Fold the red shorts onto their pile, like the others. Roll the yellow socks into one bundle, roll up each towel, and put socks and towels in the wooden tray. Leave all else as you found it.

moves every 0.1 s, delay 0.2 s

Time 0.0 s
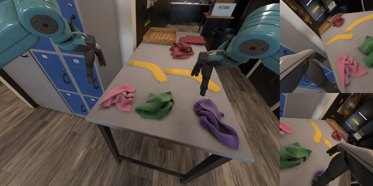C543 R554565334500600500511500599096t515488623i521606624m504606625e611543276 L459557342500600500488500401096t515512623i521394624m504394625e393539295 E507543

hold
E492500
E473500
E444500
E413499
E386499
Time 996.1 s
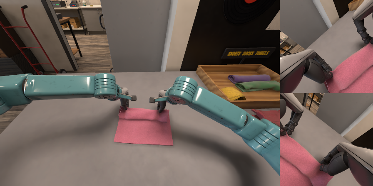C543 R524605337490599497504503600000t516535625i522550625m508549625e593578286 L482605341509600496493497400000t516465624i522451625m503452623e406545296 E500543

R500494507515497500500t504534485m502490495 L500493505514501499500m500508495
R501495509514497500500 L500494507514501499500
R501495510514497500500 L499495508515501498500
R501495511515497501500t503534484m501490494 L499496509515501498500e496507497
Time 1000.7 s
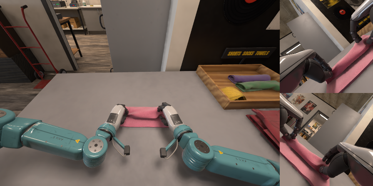C543 R524607329480575563488434574021t515529624i521565625m504565625e608590261 L482608331520575563488566425000t516464624i521450625m506452624e400567288 E500543

Rm500499500
R500500499
R500499495
R500497491
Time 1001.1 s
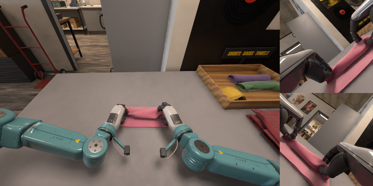C543 R524607329480575563488434574021t515529624i521565626m504565625e608590261 L482608331520575563488566425000t516464624i521450625m506452624e400567288 E500543

R500496489499501500500
R500495489497501500500
R499492491495500500500
R500491493493500500500
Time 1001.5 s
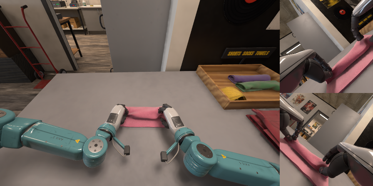C543 R524605325480576562488435575020t515529624i521564626m504565625e608591260 L482608331520575563488566426000t516464624i521450625m506452624e400567288 E500543

R500494496494500500500
hold
hold
hold
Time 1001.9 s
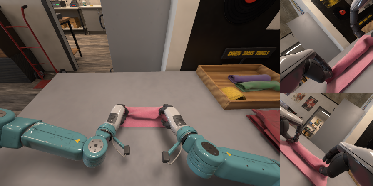C543 R524603323480581556488442580020t515529624i521564626m504564625e608590261 L482608331520575563488566426000t516464624i521450625m506452624e400567288 E500543

R499498501498502500500t500494500i500506500m500506500
R499496501495505499500
R500494503492507499500e486501517
R500492505489508499500e482499522
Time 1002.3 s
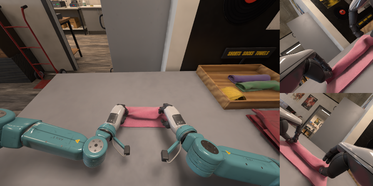C543 R524602323482582554490443582026t515527624i521567626m504567625e607590262 L482608331520575563488566426000t516464624i521450625m506452624e400567288 E500543

R500492506487508498500e479499523
R500494507486508498500e479498522
R500496510486505499500
R500497512485503499500
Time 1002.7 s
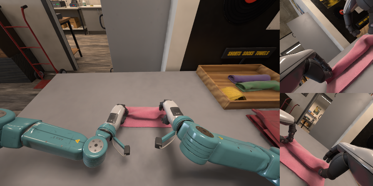C543 R524600324489590541499458591032t515523624i521570626m504570625e600590270 L482608331520575563488566426000t516464624i521450625m506452624e400567288 E500543

R500498514484501499500
R500499517485500500500
R501499520485500501500
R501499522484500501500
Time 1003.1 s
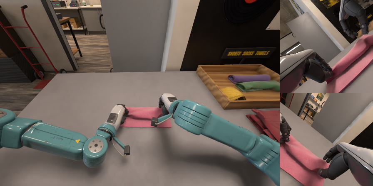C543 R524599329492598520502480598032t515523624i521570626m504570625e594588278 L482608331520575563488566425000t516464624i521450625m506452624e400567288 E500543

R501500524485500500500
R500500525486500500500
R500499521488500500500
R500499516491500500500
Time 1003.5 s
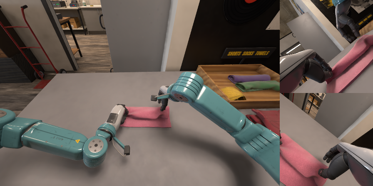C543 R524599338491600497502503600032t515523624i521570626m504570625e588583285 L482608331520575563488566425000t516464624i521450625m506452624e400567288 E500543

R501500508
hold
hold
R500500501
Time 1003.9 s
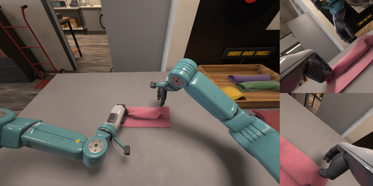C543 R525599343491599486502515599032t515523624i521570626m504570625e584580289 L482608331520575563488566425000t516464624i521450625m506452624e400567288 E500543

hold
hold
R500502500
R501505499
